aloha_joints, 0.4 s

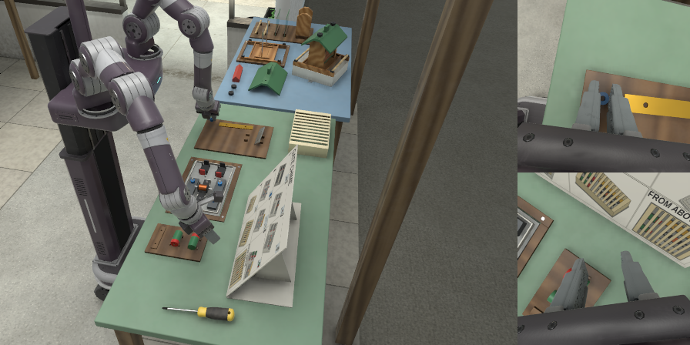R joints 41 49 38 63 -135 -37 -123, 465 -419 116, 30 30 -91, 70 -72 0, 44. L joints -8 28 85 70 -88 32 7, 286 277 42, 0 53 -85, 100 0 0, 15. Torso joints 886. Base. Camera 701 -1195 1074, -10 74 -66, 98 17 5
[-0.134, 0.496, 1.482, 1.222, -1.534, 0.556, 0.117, 0.16, 0.722, 0.862, 0.659, 1.091, -2.364, -0.646, -2.154, 0.47, 0.886, 0.000, 0.000, 0.000]

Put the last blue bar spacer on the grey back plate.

[-0.389, 0.332, 1.387, 1.413, -1.236, 0.550, 0.199, 0.11, 0.721, 0.864, 0.660, 1.089, -2.365, -0.646, -2.152, 0.48, 0.885, 0.000, 0.000, 0.000]
